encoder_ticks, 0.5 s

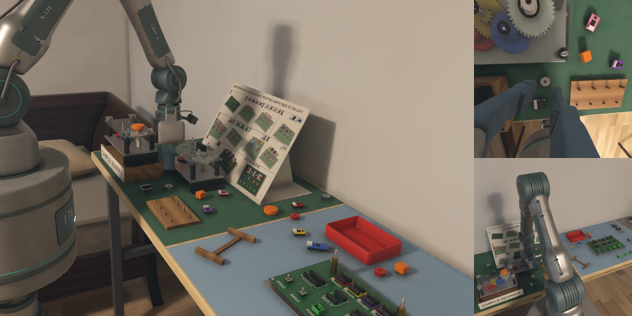R joints -30 30 126 -10 27 -148, 404 189 884, 0 -9 -100, 11 -99 9, 31. Torso joints 199. Base. Camera 467 -1031 1363, 10 93 -35, 99 -9 5
1711,2386,3481,1933,2354,369,31,199,0,0,2048

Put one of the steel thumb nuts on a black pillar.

1718,2469,3475,1902,2274,407,31,199,0,0,2048
